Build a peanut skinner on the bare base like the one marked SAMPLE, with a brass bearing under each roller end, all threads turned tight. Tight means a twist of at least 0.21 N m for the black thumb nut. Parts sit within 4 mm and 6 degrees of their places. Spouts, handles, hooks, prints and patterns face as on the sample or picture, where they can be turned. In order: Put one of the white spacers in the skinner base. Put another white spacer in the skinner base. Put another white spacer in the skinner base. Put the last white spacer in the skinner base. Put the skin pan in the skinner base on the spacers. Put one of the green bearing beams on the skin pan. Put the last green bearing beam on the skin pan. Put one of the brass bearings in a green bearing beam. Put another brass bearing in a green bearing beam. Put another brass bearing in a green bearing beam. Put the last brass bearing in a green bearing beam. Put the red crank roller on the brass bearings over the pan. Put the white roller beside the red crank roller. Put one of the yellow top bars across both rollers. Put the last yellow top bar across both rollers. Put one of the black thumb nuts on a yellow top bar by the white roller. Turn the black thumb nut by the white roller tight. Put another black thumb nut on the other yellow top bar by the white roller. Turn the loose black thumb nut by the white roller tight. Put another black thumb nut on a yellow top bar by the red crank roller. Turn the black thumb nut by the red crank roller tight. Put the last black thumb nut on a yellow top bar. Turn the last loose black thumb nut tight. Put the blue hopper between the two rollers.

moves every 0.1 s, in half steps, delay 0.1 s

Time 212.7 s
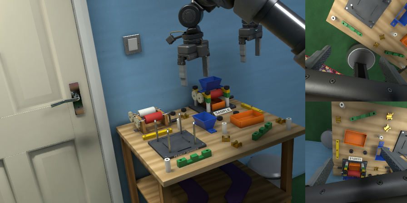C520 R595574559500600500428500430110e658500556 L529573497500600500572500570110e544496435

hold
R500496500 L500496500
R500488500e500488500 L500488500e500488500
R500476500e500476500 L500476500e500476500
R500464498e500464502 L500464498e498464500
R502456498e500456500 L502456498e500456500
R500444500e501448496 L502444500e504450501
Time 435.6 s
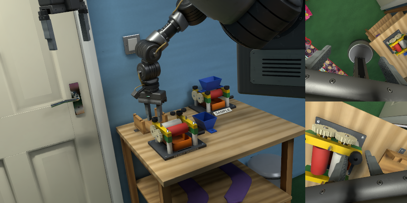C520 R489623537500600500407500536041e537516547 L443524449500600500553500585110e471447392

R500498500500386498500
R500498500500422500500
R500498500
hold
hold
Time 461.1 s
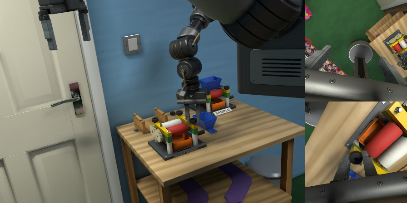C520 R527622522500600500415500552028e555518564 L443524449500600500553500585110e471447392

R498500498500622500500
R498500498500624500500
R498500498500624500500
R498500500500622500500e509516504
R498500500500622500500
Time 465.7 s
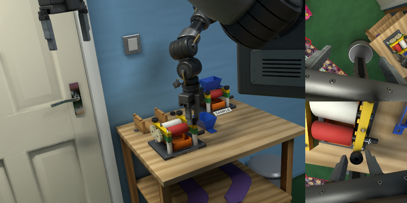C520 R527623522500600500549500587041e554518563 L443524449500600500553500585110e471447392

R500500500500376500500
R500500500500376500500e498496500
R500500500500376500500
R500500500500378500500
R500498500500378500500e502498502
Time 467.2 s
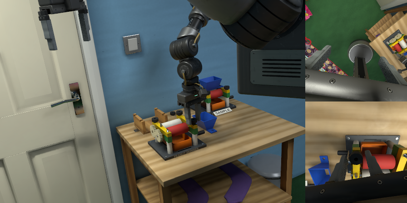C520 R527623522500600500421500439041e552515562 L443524449500600500553500585110e471447392

R500500500500500500478
R500500500500508500500
R500500500500548500500
R500500500500590500500
R500500498500618500500
R500500498500624500500
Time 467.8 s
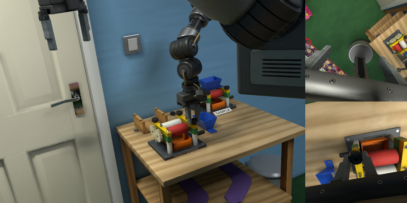C520 R527623522500600500404500473027e554517563 L443524449500600500553500585110e471447392

R500500498498624500500
R500500498498622500500
R500500498500622500500e507514504
R500500500500624500500
R500500500500624500500
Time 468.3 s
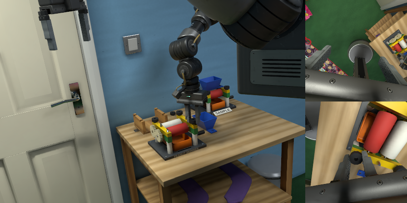C520 R527623522500600500429500570027e556522564 L443524449500600500553500585110e471447392

R500500500500624500500
R498500500500622500500
R498500500500624500500e506512501
R498500500500622500500
R498500500500624500500
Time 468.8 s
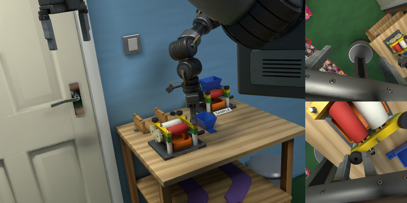C520 R527623522500600500525500597027e558526565 L443524449500600500553500585110e471446392

R500500500500624500500
R500500500500624500500e506512501
R500500500500622500500
R500500500500624500500e500500500
R500500500500624500500e496492499
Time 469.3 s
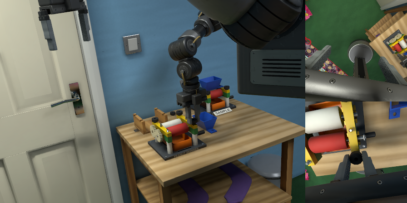C520 R527623522500600500596500527027e560529566 L443524449500600500553500585110e471447392

R500500500500622500500
R500500500500624500500
R500500500500624500500e500500500
R500500500500624500500e494490499
R500500500500624500500
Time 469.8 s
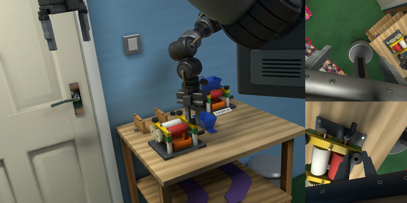C520 R527623522500600500564500423027e560528565 L443524449500600500553500585110e471447392

R500500500500622500500
R500498500500624500500
R500498500500624500500e498496500
R500498500500616500500e492486498
R500498500500578500500
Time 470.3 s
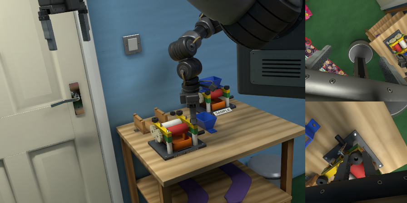C520 R527623522500600500476500403027e560529566 L443524449500600500553500585110e471447392

hold
hold
hold
hold
hold
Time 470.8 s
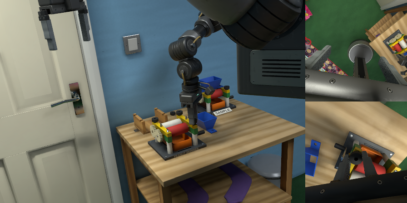C520 R527623522500600500453500412027e560529566 L443524449500600500553500585110e471447392

hold
hold
R500496498
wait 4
R500496498500500500514
R500496498500492500500
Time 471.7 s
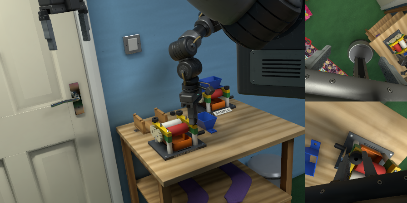C520 R527623522500600500454499411027e560529566 L443524449500600500553500585110e471447392

R500496498500454500500
R500496500502410500500e489484496
R500500500502384500500
R500500500500378500500
R500500500500376498500e489484496
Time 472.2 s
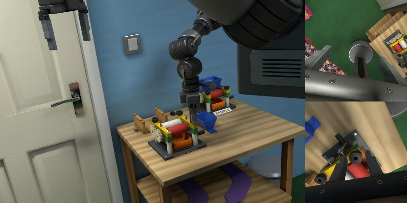C520 R527623522500600500522500402041e559526565 L443524449500600500553500585110e471447392

R502500502500376500500
R502500500500378500500
R502500500500378500500e491484496
R500500500500376500500
R500500500500378500500
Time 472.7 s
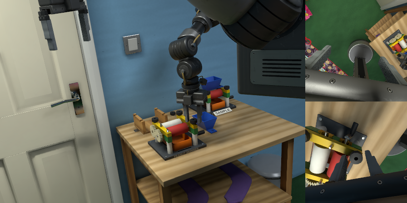C520 R527623522500600500598500480041e557522565 L443524449500600500553500585110e471447392

R500500500500378500500e489480496
R500500498500376500500
R500500500500376500500
R500498500500378500500
R500498500500378500500e489482494
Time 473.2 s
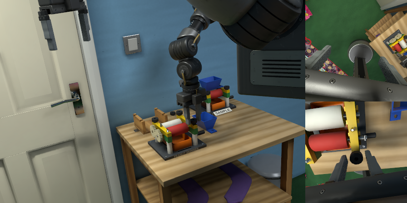C520 R527623522500600500574500567041e554518564 L443524449500600500553500585110e471447392

R500500498500376500500
R500500500500376500500
R500500500500378500500e502498502
R500498500500376500500
R502500500500378500500e505502505
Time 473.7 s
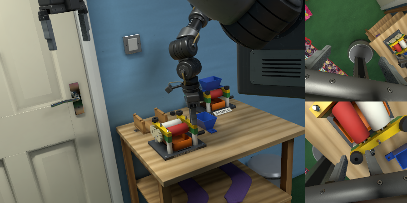C520 R527623522500600500469500595041e553516562 L443524449500600500553500585110e471447392

R500500500500376500500e505504505
R500500500498376500500
R500500500500376500500
R500500500500376500500e502504500
R500500498500378500500
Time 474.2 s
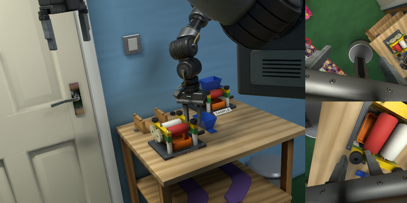C520 R527623522500600500405500531041e553516563 L443524449500600500553500585110e471447392

R500500500500376500500
R502500500500378500500
R500498500500386500500
R500500500500424500500
R500500500500466500500
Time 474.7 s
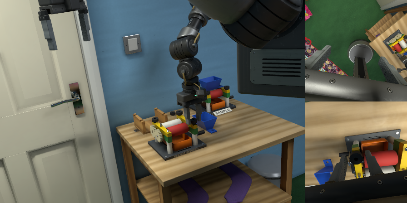C520 R527623522500600500419500442041e552514562 L443524449500600500553500585110e471447392

R500500500
hold
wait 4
R502502500
hold
hold
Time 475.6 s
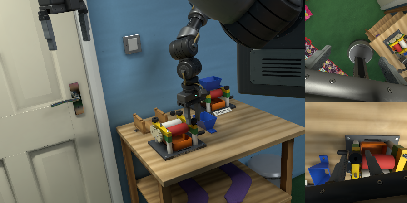C520 R527623522500600500421500439041e552514562 L443524449500600500553500585110e471447392

hold
R500500498500500500478
R500500498500508500500
R500500500500546500500
R500500500500590500500e505510503
R498500500500616500500
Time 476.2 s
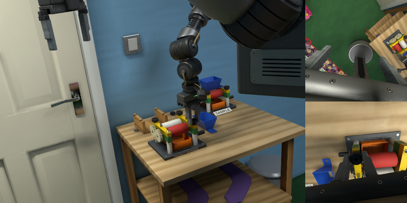C520 R527623522500600500407500464026e552515562 L443524449500600500553500585110e471447392

R500500500500624500500
R500500500500624500500
R500500500500624500500e511516506
R500500500500622500504
R500500500500622500500
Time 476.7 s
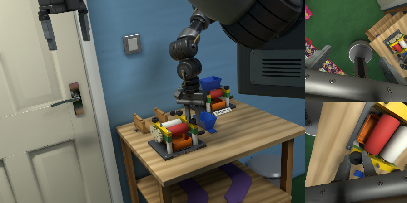C520 R527623522500600500429500570026e555519564 L443524449500600500553500585110e471447392

R500500500500624500500
R500500500500624500500e507512504
R500500500500624500500
R500500498500624500500
R500500498500624500500
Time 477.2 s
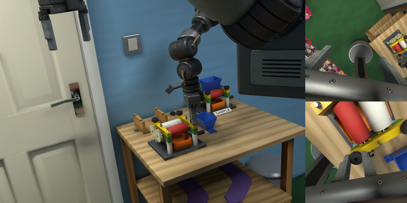C520 R527623522500600500515500599026e557524565 L443524449500600500553500585110e471447392

R500500498500624500500
R500500498500622500500e506512501
R500500498500624500500
R500500498500624500500
R500500498500624500500
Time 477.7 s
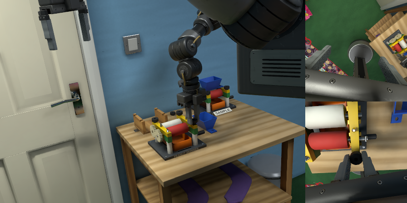C520 R527623522500600500593500536026e559528565 L443524449500600500553500585110e471447392

R500500498500622500500
R500500498500622500500e498498500
R498500498500624500500e492488498
R498500498500624500500
R498500498500622500500
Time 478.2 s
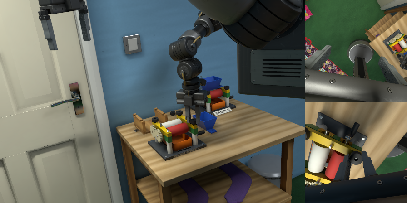C520 R527623522500600500572500430026e560528565 L443524449500600500553500585110e471447392

R498500498500624500500e498498500
R498500498500624500500e494490499
R498500498500624500500
R498500498500624500500
R498500500500616500500e506512501
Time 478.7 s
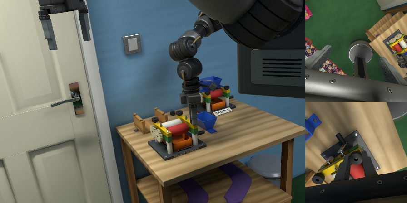C520 R527623522500600500476500403026e560530565 L443524449500600500553500585110e471447392

R498500500500578500500
R498498500500534500500
hold
hold
R498498500500500500515
R498498500500492500500
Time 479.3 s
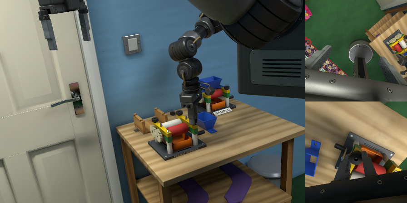C520 R527623522500600500453500412026e561530566 L443524449500600500553500585110e471447392

R498498500500452500500
R498500500500408500500
R500500498500384500500e492486498
R502500500500378500500
R502498500500378500500
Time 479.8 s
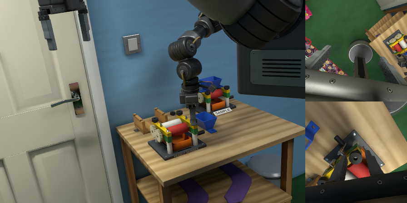C520 R527623522500600500522500402041e559528565 L443524449500600500553500585110e471447392

R500500500500378500500e490482498
R500500500500378500500
R500500500500376500500
R500500500500376500500
R500500500500376500500e489480496
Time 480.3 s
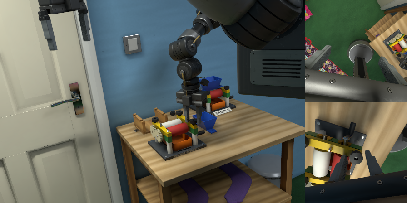C520 R527623522500600500595500470041e558525565 L443524449500600500553500585110e471447392

R500498500500378500500
R500498500500376500500
R502500500500376500500
R500500500500376502500e491480496
R500500500500376500500
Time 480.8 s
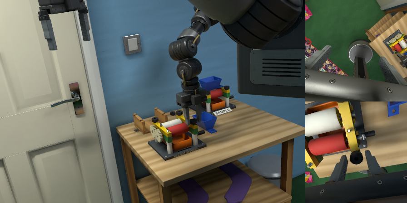C520 R527623522500600500581500559041e555520564 L443524449500600500553500585110e471447392

R500500500500376500500
R500500500500376500500
R502500500500378500500
R500498498500378500500e498496500
R500498500500378500500
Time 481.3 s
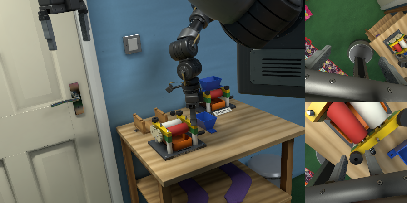C520 R527623522500600500489500599041e553517563 L443524449500600500553500585110e471447392

R500500500500376500500
R500500500500376500500e500500500
R500500500500376500500
R500500500500376500500
R500500500500376500500e498494500
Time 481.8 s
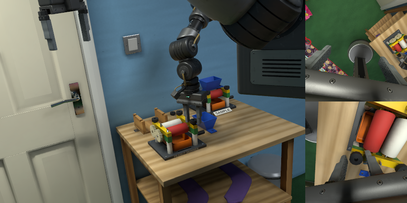C520 R527623522500600500409500541041e553516562 L443524449500600500553500585110e471447392

R500500498500378500500e505508503
R500500500500378500500
R502500500500386500500
R502500500500422500500
R500500498500466500500
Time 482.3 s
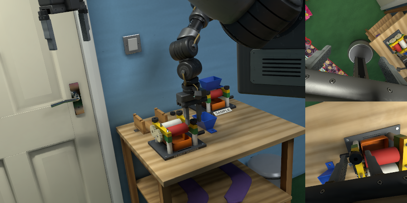C520 R527623522499600500418500442041e553516562 L443524449500600500553500585110e471447392

hold
hold
hold
R500500500500500500477
R500500500500508500500
R500500500500548500500
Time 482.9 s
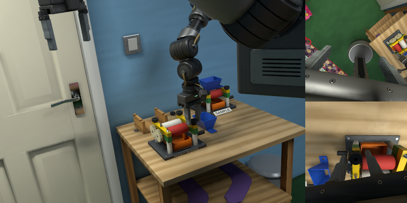C520 R527623522500600500420500440034e552516562 L443524449500600500553500585110e471447392

R498498500500590500500
R498500500498618500500
R498500500500624500500
R498498500500622500500e507514504
R498498500500624500500
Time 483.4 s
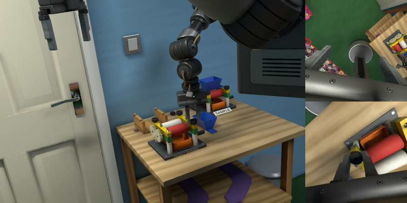C520 R527623522500600500401500516028e555520564 L443524449500600500553500585110e471447392

R498498500500624500500
R498498500500622500500
R498498500500622500500e509514504
R498498500500624500500
R498498500500624500500
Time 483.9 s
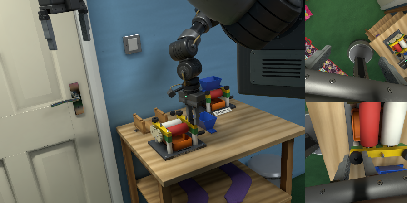C520 R527623522500600500474500596028e557524565 L443524449500600500553500585110e471447392

R498498500500624500500
R498498500500624500500e506512501
R498498500500624500500
R498498500500624500500
R498498500500624500500
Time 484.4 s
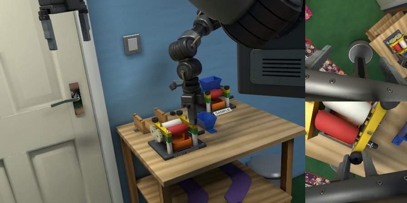C520 R527623522500600500570500571028e559528565 L443524449500600500553500585110e471447392

R498498500500624500500e506512501
R498498500500624500500e500500500
R498498500500624502500e496490499
R498498500500622502500
R498498500500624500500
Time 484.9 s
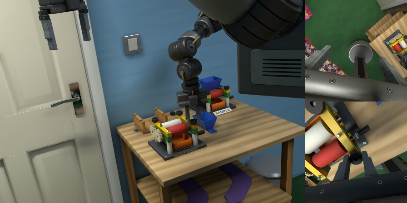C520 R527623522500600500599500485028e560529565 L443524449500600500553500585110e471447392

R498498500500624500500e500500500
R498498500500624500500e494490499
R498498500500624500500
R498498500500624500500
R498498500500622500500e504512499
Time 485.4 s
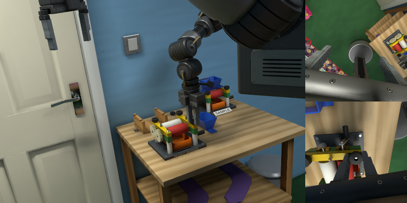C520 R527624522500600500526500403028e561530566 L443524449500600500553500585110e471447392

R498498500500622500500e494490499
R498498500500616500500
R498498500500576500500e496492499
R498498500500534500500
hold
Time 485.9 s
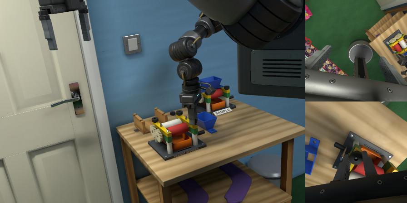C520 R527624522500600499453499412028e561529566 L443524449500600500553500585110e471447392

hold
R498498500502498500513
R498498500502492500500
R498498500500456500500
R502500498500416498500
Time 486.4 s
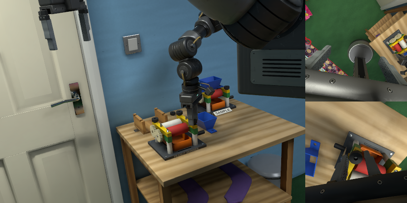C520 R527623522500600500461500408041e560529566 L443524449500600500553500585110e471447392

R502500500500394500500
R502500500500388500500e490482498
R502500500500388500500
R500500498500388500500
R500500500500388500500
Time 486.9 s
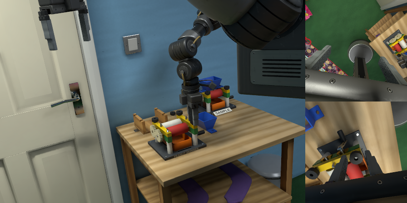C520 R527623522500600500550500414041e558526565 L443524449500600500553500585110e471447392

R500500500500388500500e489482496
R500500500500388500500
R500498500500388500500
R500500500500386500500
R500500500500388500500e489480496
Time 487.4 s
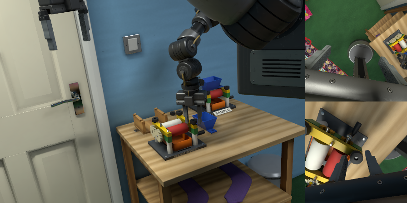C520 R527623522500600500600500491041e556522564 L443524449500600500553500585110e471447392

R500500500500388502500
R500498500500388500500
R502500500500388500500
R500500500500388500500e487480493
R500500500500388500500
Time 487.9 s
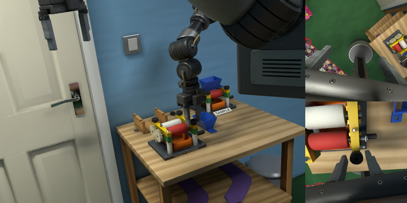C520 R527623522500600500572500569041e554518563 L443524449500600500553500585110e471447392

R500498500500388500500
R500498500500388500500e504502503
R500500498500394500500
R502502500500430500500
R502500500500470500500
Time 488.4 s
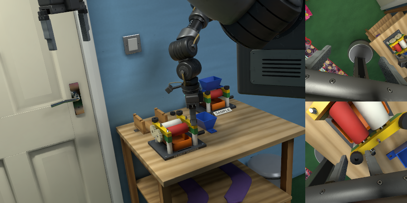C520 R527624522500600500486500599041e553517562 L443524449500600500553500585110e471447392

R500500500
hold
hold
R500498500500502502478
R500498500500508502500
R500500500500544500500
